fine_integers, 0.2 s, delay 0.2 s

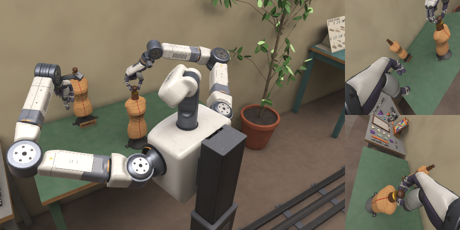R 522 -138 1145, 0 0 -100, 72 69 0, 20, tips 15 29 124, 24 64 125, 6 64 125, -10 40 63, -21 40 56. L 539 200 1203, 0 0 -100, -77 64 0, 41, tips 15 -19 124, 24 -75 126, 7 -75 125, -10 -41 66, -21 -39 60. Base. Camera -481 627 1889, 56 -58 -59, -71 -70 1
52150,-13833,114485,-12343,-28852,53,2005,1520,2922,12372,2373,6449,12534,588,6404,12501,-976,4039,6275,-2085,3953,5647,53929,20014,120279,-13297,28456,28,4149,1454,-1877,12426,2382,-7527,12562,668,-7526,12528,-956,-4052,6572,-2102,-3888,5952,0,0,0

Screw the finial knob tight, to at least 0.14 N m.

52219,-13826,114577,-23392,-20939,-15,479,1638,4367,11993,2277,5374,12248,601,5540,12244,-967,4028,5798,-2070,3930,5288,53951,20000,120276,-13299,28452,42,4149,1471,-1851,12428,2379,-7536,12562,671,-7526,12529,-961,-4054,6556,-2077,-3886,5954,-3,0,0
